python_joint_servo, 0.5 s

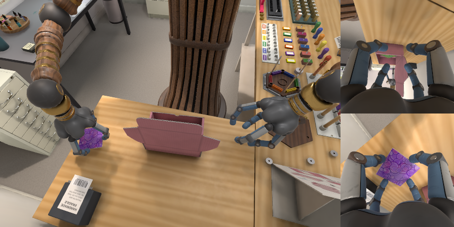R joints 58 57 -89 97 56 -94 -67, 673 -321 88, 1 -1 -100, -24 97 -1, 93, tips 0 -56 179, 56 0 179, 0 56 178, -56 0 178. L joints 90 58 -104 121 78 -69 -87, 540 262 146, 17 -54 -82, 50 77 -40, 75, tips 0 47 179, 48 0 178, 0 -48 179, -47 0 178. Torso joints 430. Base. Camera 863 107 728, -50 -18 -85, -26 97 -5
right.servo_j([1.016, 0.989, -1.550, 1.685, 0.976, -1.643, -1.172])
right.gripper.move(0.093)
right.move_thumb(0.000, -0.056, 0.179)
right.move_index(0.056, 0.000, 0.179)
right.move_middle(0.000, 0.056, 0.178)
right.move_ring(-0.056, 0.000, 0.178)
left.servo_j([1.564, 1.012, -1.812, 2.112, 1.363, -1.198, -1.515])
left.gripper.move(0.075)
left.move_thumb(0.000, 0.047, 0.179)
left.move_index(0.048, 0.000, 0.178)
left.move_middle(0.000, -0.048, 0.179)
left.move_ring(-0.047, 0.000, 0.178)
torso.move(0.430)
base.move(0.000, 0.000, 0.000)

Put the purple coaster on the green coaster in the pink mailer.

right.servo_j([1.075, 1.003, -1.679, 1.989, 1.002, -1.709, -1.263])
right.gripper.move(0.078)
right.move_thumb(0.000, -0.049, 0.177)
right.move_index(0.046, 0.000, 0.176)
right.move_middle(0.000, 0.045, 0.176)
right.move_ring(-0.045, 0.000, 0.176)
left.servo_j([1.563, 1.011, -1.814, 2.109, 1.361, -1.197, -1.517])
left.move_index(0.047, 0.000, 0.178)
left.move_middle(0.000, -0.047, 0.179)
torso.move(0.432)
